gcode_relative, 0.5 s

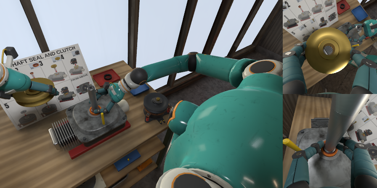R 499 103 154, 40 72 -56, 91 -36 19, 31, tips 0 -24 145, 12 24 147, -12 24 146. L 523 272 343, 35 -39 -85, -73 -68 1, 99, tips 0 56 146, 12 -59 147, -12 -61 147. Base. Camera 72 326 708, 44 -55 -71, -74 -67 7

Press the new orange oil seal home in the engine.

T1 G91 G1 X0.1 Y-0.2 Z-4.8 A0.0 B0.0 C0.0 S34.1
T1 M100 (thumb) 0.0 1.1 -0.5
T1 M100 (index) 0.0 -0.9 0.0
T1 M100 (middle) 0.0 -0.2 0.0
T2 G91 G1 X0.0 Y0.0 Z0.0 A0.0 B0.0 C0.0 S83.7
